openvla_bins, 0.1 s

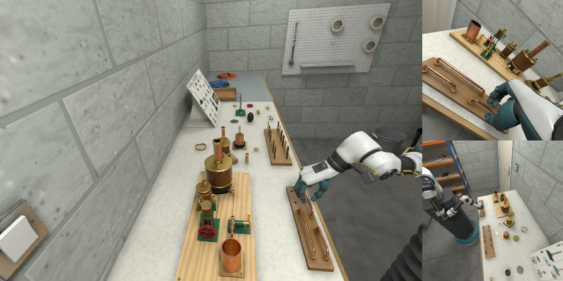R 325 191 680, 5 85 52, -99 -1 12, 16, tips 15 32 124, 24 63 125, 6 63 125, -10 40 66, -21 39 59. Base. Camera 592, -6 -85 -52

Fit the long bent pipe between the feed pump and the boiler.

128 128 128 128 128 128 44 128 126 128 128 128 128 128 128 128 128 128 128 128 128 129 128 128 128
